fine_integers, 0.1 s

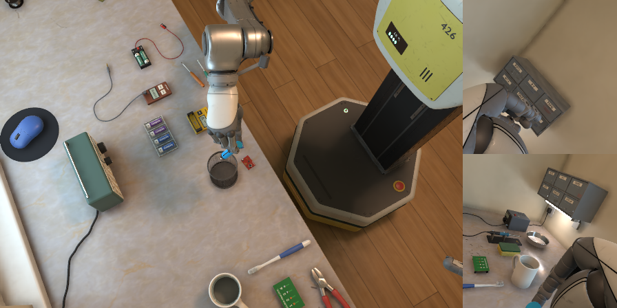R 538 -34 996, -2 32 -95, 64 73 23, 4, tips 16 36 134, 17 63 135, 7 49 68, -11 46 60. L 461 407 1312, 72 -65 -25, -65 -75 7, 104, tips 9 10 133, 25 -112 135, 6 -113 135, -11 -113 131. Camera 683 264 1864, -13 -31 -94, -88 47 -3
53828,-3365,99605,-10097,-27959,-4548,427,1610,3554,13387,1720,6327,13527,734,4875,6758,-1073,4648,5988,46103,40674,131247,20440,-6992,15432,10370,877,987,13310,2492,-11248,13484,647,-11251,13532,-1140,-11325,13128

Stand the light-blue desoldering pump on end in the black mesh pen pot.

55524,-4317,99410,-11206,-26148,-4731,0,2110,6952,11887,2352,3120,11853,732,4846,6781,-1068,4567,6052,46101,40691,131261,20435,-7011,15444,10370,877,986,13311,2493,-11249,13484,647,-11251,13532,-1141,-11325,13128
